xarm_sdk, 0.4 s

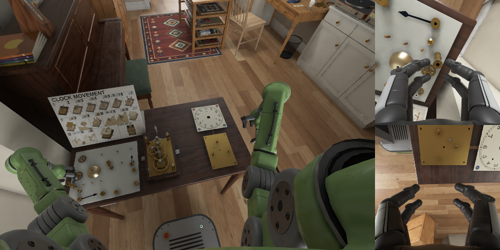R 432 -398 208, 0 0 -100, 100 0 0, 69, tips 18 -43 147, 18 42 147, -18 42 147, -18 -42 146. L 442 496 63, 0 0 -100, -35 94 0, 28, tips 18 22 147, 18 -22 146, -18 -22 146, -18 22 146. Base. Camera 103 -15 857, 55 -12 -82, -21 -98 0
right.set_servo_cartesian([431.9, -397.6, 208.2, -179.9, 0.0, 90.1])
right.set_gripper_position(466)
right.move_thumb(18.4, -42.9, 146.7)
right.move_index(18.4, 42.3, 146.6)
right.move_middle(-18.4, 42.3, 146.6)
right.move_ring(-18.4, -42.4, 146.4)
left.set_servo_cartesian([442.1, 496.1, 63.2, 179.9, 0.1, -159.2])
left.set_gripper_position(191)
left.move_thumb(18.1, 22.1, 146.6)
left.move_index(18.4, -22.3, 146.3)
left.move_middle(-18.4, -21.8, 146.2)
left.move_ring(-18.4, 21.8, 146.2)
base.move(0.0, 0.0, 0.0)

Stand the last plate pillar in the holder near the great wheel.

right.set_servo_cartesian([432.0, -397.7, 208.1, -179.9, -0.1, 90.1])
right.set_gripper_position(471)
right.move_thumb(18.4, -42.8, 146.4)
right.move_index(18.4, 42.6, 146.5)
right.move_middle(-18.4, 42.6, 146.5)
right.move_ring(-18.4, -42.8, 146.4)
left.set_gripper_position(98)
left.move_thumb(18.1, 13.5, 146.6)
left.move_index(18.4, -16.0, 146.3)
left.move_middle(-18.4, -15.5, 146.2)
left.move_ring(-18.4, 15.5, 146.2)
base.move(0.1, -0.2, 0.0)
